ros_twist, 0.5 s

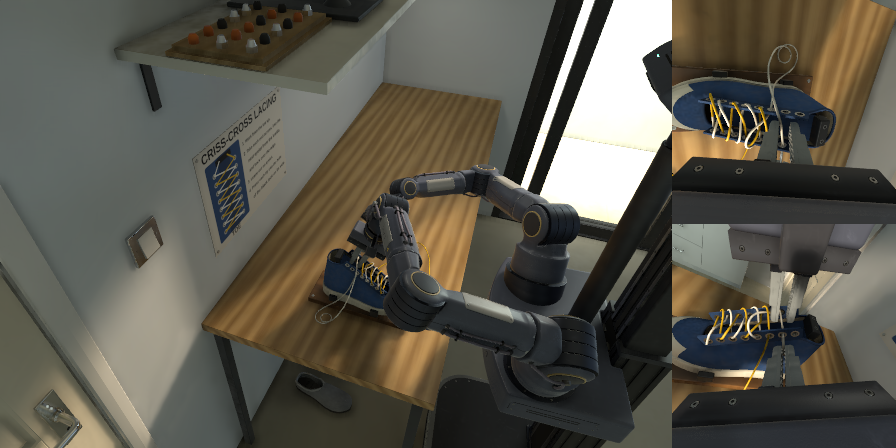R 546 -103 158, 35 84 -42, 83 -6 56, 3. L 548 -34 168, 36 -3 -93, 93 -7 36, 13. Base. Camera 363 818 1047, 21 -73 -65, -96 -28 0

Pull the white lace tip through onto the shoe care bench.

right_twist: {linear: {x: -0.003, y: -0.166, z: 0.118}, angular: {x: -0.47, y: 0.16, z: -0.23}}
right_gripper: {position: 0.003}
left_twist: {linear: {x: 0.000, y: 0.008, z: 0.002}, angular: {x: 0.00, y: 0.00, z: 0.00}}
left_gripper: {position: 0.013}
cmd_vel: {linear: {x: 0.000, y: 0.000}, angular: {z: 0.000}}
